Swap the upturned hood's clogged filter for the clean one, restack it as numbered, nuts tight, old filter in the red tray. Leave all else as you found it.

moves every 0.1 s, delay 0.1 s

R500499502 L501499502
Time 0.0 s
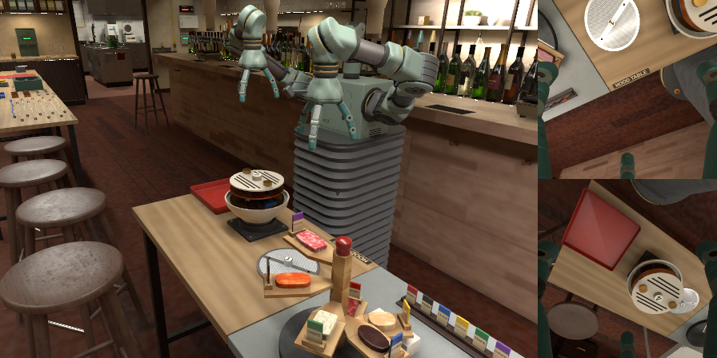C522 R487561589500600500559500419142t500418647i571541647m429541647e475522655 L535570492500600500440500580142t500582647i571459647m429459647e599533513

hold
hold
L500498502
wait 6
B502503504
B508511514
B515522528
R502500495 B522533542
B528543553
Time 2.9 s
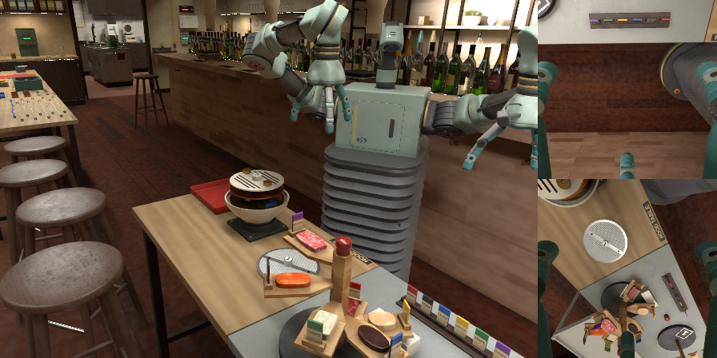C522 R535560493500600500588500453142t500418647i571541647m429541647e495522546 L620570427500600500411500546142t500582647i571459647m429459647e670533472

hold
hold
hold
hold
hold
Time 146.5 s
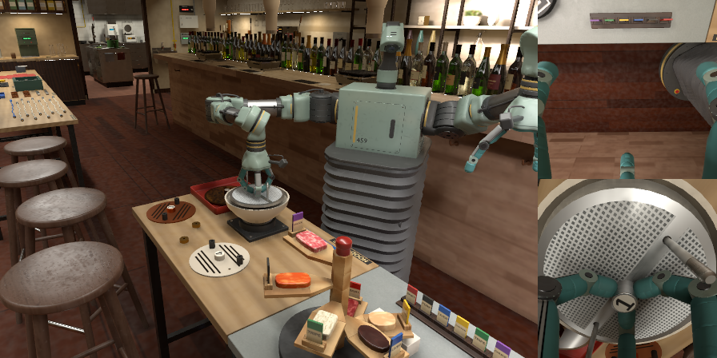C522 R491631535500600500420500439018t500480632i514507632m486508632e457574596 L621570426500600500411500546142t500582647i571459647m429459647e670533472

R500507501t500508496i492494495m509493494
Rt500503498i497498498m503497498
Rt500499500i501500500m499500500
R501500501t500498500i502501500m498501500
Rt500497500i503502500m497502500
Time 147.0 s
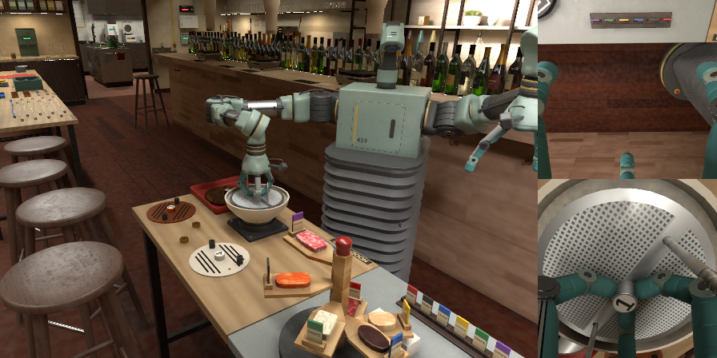C522 R491633535500600500421500439020t500479632i515508632m485508632e457576597 L621570426500600500411500546142t500582647i571459647m429459647e670533472

Rt500496500i504502500m496502500
Rt500495500i506504500m494504500
Rt500498500m496503500
hold
hold
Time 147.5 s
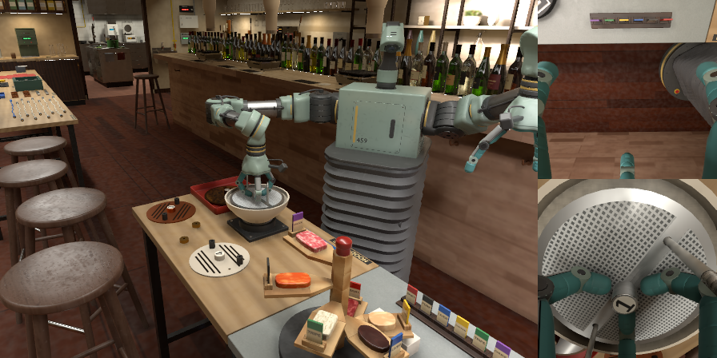C522 R491634535500600500421500439033t500474632i521511632m479512632e457576597 L621570426500600500411500546142t500582647i571459647m429459647e670533472

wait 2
R501488501t500493501i507505502m493504501
R501476501t500490506i513508510m487508510
R501460500t500486509m488507509
R500451501t500491508
R501446500
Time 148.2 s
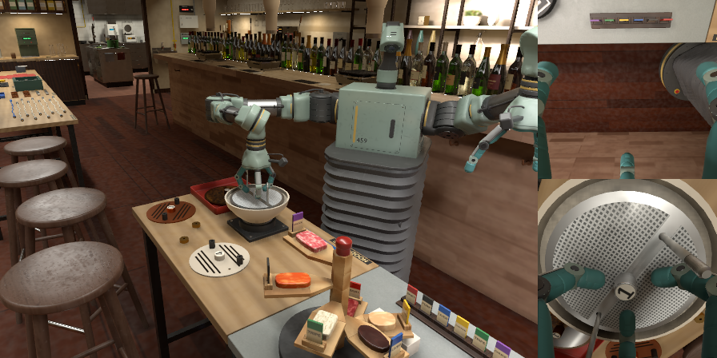C522 R491627535500600500420500439056t500465638i532518640m468518640e457573596 L621570426500600500411500546142t500582647i571459647m429459647e670533472

R502448500t500498502
R509456496
R517464491t500500499
R530472483t500500499
R541478477500501500500
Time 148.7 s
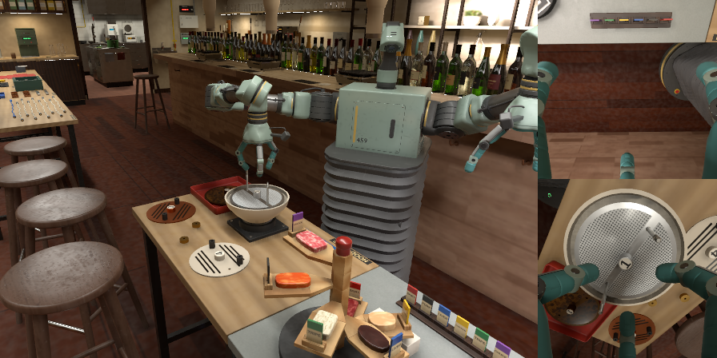C522 R493607534500600500421500439064t500460642i535520642m466520641e458563593 L621570426500600500411500546142t500582647i571459647m429459647e670533472

R550487471
R555495469500501500500
R555507469500501500500e521507434
R553518470500502500500e523516437
R548530473
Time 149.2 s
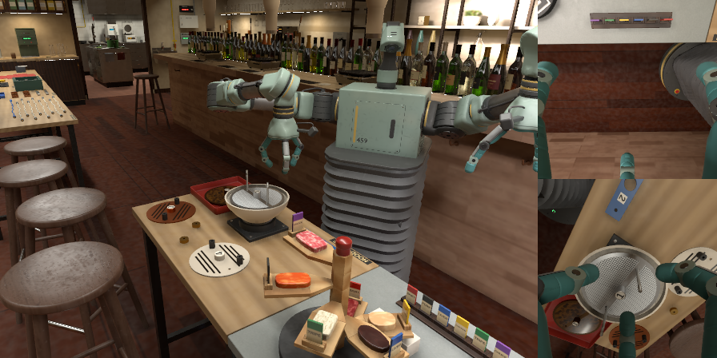C522 R513603522500600500420500440063t500460642i535520642m466520641e464559568 L621570425500600500411500546142t500582647i571459647m429459647e670533472

R543539476
R536548481500501499500
R529554485499502499500
R521558489
R515559492499501500500e511544488
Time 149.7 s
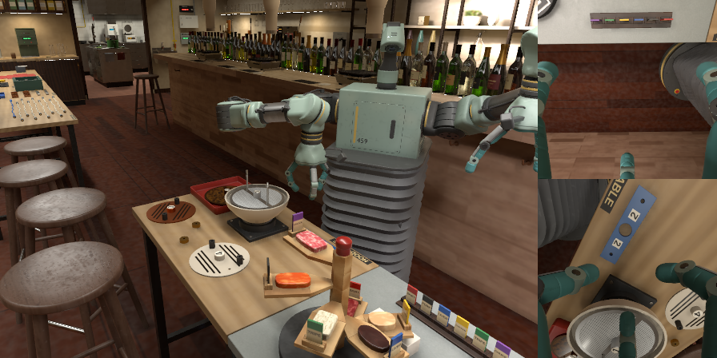C522 R531620511500600501418500442063t500460642i535520642m466520641e473572549 L621570425500600500411500546142t500582647i571459647m429459647e670533472

R510555495500501500500e508541494
R506549498e507538498
R503538500499501500500
R501528501499501500500
R500516501
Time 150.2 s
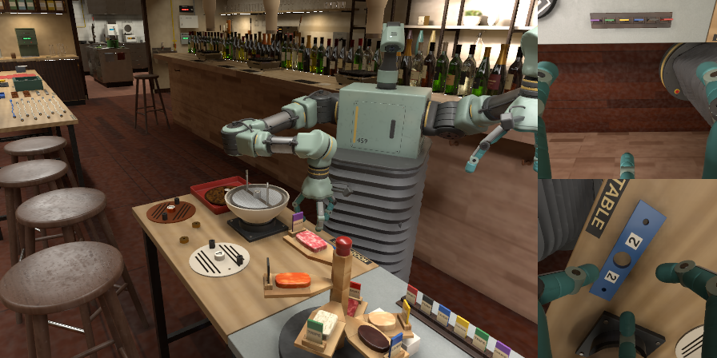C522 R536643509500600501417500444063t500460642i535520642m466520641e477588546 L621570425500600500411500546142t500582647i571459647m429459647e670533472

hold
hold
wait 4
R499499502
hold
hold
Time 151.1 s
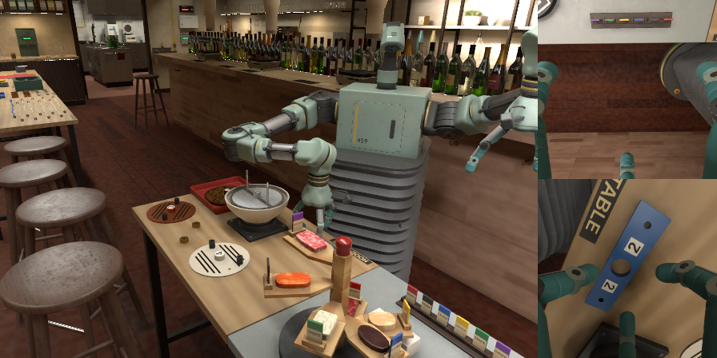C522 R536647508500600500417500444063t500460642i535520642m466520641e477591546 L621570425500600500411500546142t500582647i571459647m429459647e670533472

hold
hold
Re500491498
Re498480497
Re499472495
Re499469495
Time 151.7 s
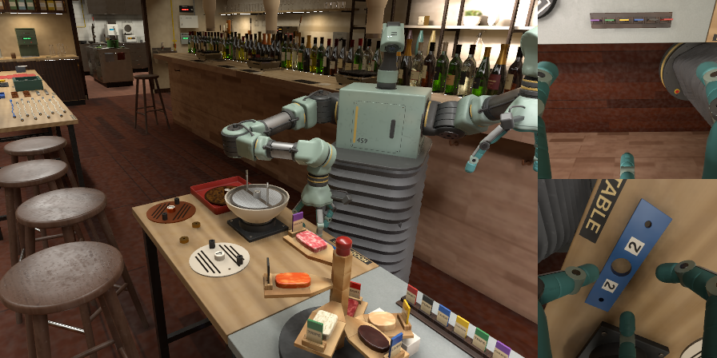C522 R536647509500600500417500444063t500460642i535520642m466520641e477588546 L621570425500600500411500546142t500582647i571459647m429459647e670533472

Re501473495
hold
hold
hold
hold
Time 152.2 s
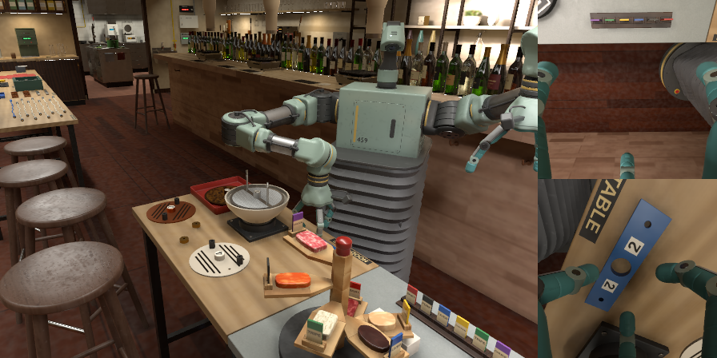C522 R536647509500600500417500444063t500460642i535520642m466520641e476579544 L621570425500600500411500546142t500582647i571459647m429459647e670533472

R500510501
R500520501
R500526502
R500524501
R500518501
R500513501t500502498i496498495m503498495
